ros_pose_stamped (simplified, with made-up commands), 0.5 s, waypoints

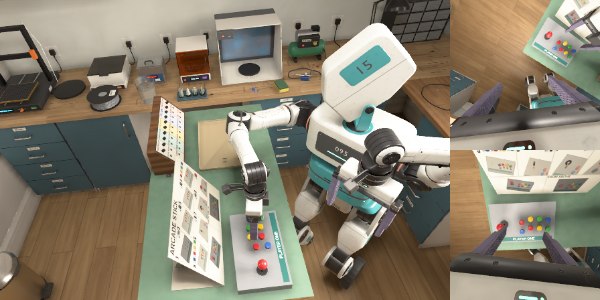R 514 -82 1024, 1 0 -100, -77 -64 -1, 100. L 404 176 1224, 0 0 -100, 0 -100 0, 128. Base. Camera 924 288 1951, -45 -53 -72, -71 70 -7
right_pose: {position: {x: 0.5141, y: -0.0815, z: 1.0244}, orientation: {x: -0.905, y: 0.425, z: -0.002, w: 0.003}}
right_gripper: {position: 0.1003}
left_pose: {position: {x: 0.4041, y: 0.1761, z: 1.2237}, orientation: {x: 1.000, y: 0.001, z: 0.000, w: 0.001}}
left_gripper: {position: 0.1280}
base: {forward: 0.0000, left: 0.0000, turn_left: 0.000}

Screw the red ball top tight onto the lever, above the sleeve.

finished: true
